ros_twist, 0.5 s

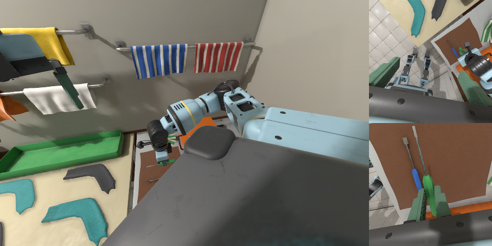R 388 -288 879, 0 -2 -100, 77 -64 1, 16. L 427 -61 1279, 0 0 -100, 0 -100 0, 110. Base. Head -54 40. Camera 107 -69 1415, 45 -62 -64, -81 -58 0

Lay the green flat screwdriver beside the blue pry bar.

right_twist: {linear: {x: -0.006, y: 0.009, z: -0.081}, angular: {x: 0.00, y: 0.00, z: 0.00}}
right_gripper: {position: 0.000}
left_twist: {linear: {x: 0.000, y: 0.000, z: 0.000}, angular: {x: 0.00, y: 0.00, z: 0.00}}
left_gripper: {position: 0.110}
cmd_vel: {linear: {x: 0.000, y: 0.000}, angular: {z: 0.000}}
head: {pan: 0.00, tilt: 0.00}
